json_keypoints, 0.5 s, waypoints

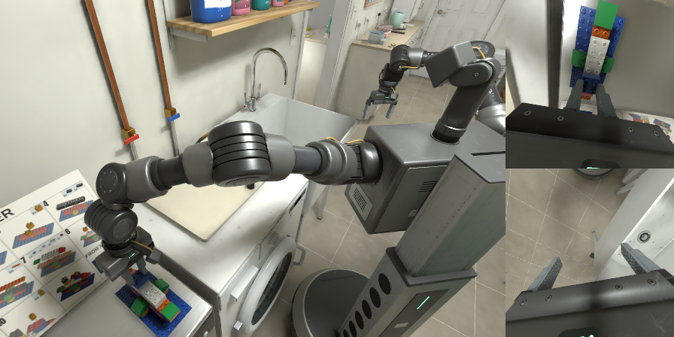R 576 -176 141, 0 0 -100, 0 100 0, 110. L -82 810 106, 0 1 -100, -72 69 0, 25. Base. Camera -461 598 733, 76 -14 -63, -15 -99 3
{"right": {"points": [576.5, -176.7, 261.1, 576.3, -241.2, 140.9, 576.3, -111.2, 141.4]}, "left": {"points": [-83.0, 808.6, 225.6, -98.6, 825.3, 105.7, -66.3, 794.5, 105.5]}, "base": [0.0, 0.0, 0.000]}

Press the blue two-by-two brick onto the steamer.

{"right": {"points": [576.0, -173.0, 262.3, 575.9, -238.0, 142.3, 575.9, -108.0, 142.3]}, "left": {"points": [-83.3, 810.6, 225.3, -103.9, 830.9, 105.1, -60.9, 789.7, 105.5]}}
